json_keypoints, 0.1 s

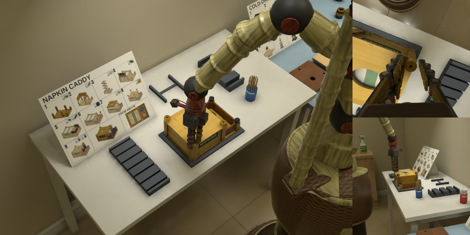R 325 400 123, 0 0 -100, -65 76 0, 32. Base. Camera -621 863 1447, 61 -25 -75, -38 -92 0
{"arm": {"points": [324.2, 399.3, 243.2, 341.6, 380.2, 123.1, 307.6, 419.5, 123.2]}, "base": [0.0, 0.0, 0.000]}

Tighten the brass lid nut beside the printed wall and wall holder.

{"arm": {"points": [324.7, 399.4, 243.4, 336.0, 387.5, 123.4, 314.5, 412.5, 123.4]}}
